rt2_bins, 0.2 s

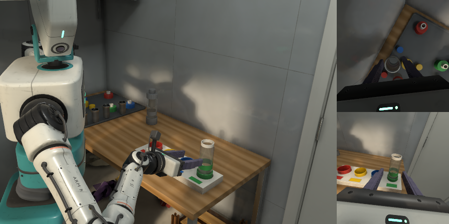R 488 -64 979, 79 53 -31, 56 -83 0, 68. L 59 854 968, 8 23 -97, 94 -34 0, 68. Camera 187 -981 1547, 21 90 -38, 98 -22 4

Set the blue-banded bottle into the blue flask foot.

0 128 128 128 128 128 128 120 128 127 111 128 128 128 119
